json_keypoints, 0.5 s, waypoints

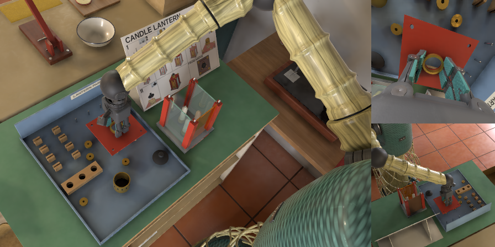R 752 -14 76, 1 -1 -100, 98 -17 1, 44. Base. Camera 356 394 1056, 19 -50 -85, -79 -59 17
{"arm": {"points": [751.6, -12.9, 196.2, 720.8, -8.2, 76.0, 783.6, -19.3, 76.4]}, "base": [0.0, 0.0, 0.000]}

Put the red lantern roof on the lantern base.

{"arm": {"points": [732.1, -34.4, 312.9, 706.1, -30.5, 192.7, 759.4, -39.9, 193.1]}}
